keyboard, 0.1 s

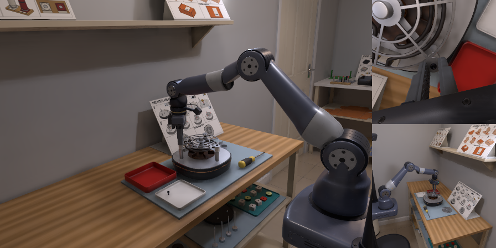R -45 419 1048, 0 100 1, -10 1 -100, 16. Base. Camera 571, -2 31 95, 100 5 0

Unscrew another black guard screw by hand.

> e4 x16
